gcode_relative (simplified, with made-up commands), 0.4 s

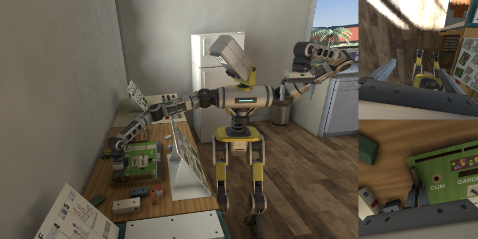R 354 -668 822, 0 0 -100, -98 -18 0, 5. L 289 182 1223, 0 0 -100, 0 -100 0, 110. Base. Camera 1264 -259 1540, -92 -9 -39, -7 100 -5

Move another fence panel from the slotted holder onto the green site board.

T1 G91 G1 X0.0 Y-0.1 Z4.2 A0.0 B0.0 C0.0 S16.0
